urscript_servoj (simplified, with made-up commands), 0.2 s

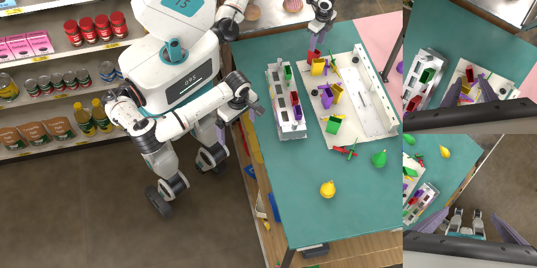R joints 122 10 -89 90 -59 96 -98, 373 14 367, 0 0 -100, 0 -100 0, 128. L joints 49 121 -76 98 109 -67 -21, 191 647 143, 0 -1 -100, -7 100 -1, 48. Torso joints 375. Base. Camera 964 -540 1728, -42 29 -86, 64 76 -6
right: servoj([2.1228, 0.1816, -1.5512, 1.5687, -1.0256, 1.6827, -1.7171])
right: rq_move(0)
left: servoj([0.8593, 2.1100, -1.3229, 1.7035, 1.8966, -1.1616, -0.3581])
left: rq_move(158)
set_torso([0.375])
set_base([0.000, 0.000, 0.0000])

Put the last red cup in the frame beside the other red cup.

right: servoj([2.1228, 0.1805, -1.5517, 1.5674, -1.0254, 1.6833, -1.7175])
left: servoj([0.8556, 2.1047, -1.3340, 1.7106, 1.8839, -1.1424, -0.3494])
set_base([0.000, 0.000, -0.0003])
